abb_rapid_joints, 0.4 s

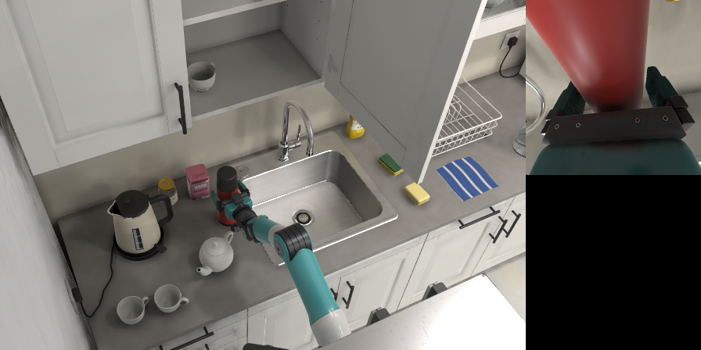R joints -4 50 90 -1 -50 0, 937 -52 159, 100 7 0, -7 100 0, 94. Torso joints 687. Camera -291 448 1784, 58 -30 -76, -43 -90 3
MoveAbsJ [-3.7,50.2,89.5,-0.5,-49.7,-0.2], vmax, fine, tool0;
g_MoveTo 94.0;
Set_torso [687.1];

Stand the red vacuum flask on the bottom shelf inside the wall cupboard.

MoveAbsJ [-3.7,50.1,89.6,-0.6,-49.7,-0.2], vmax, fine, tool0;
g_MoveTo 45.0;
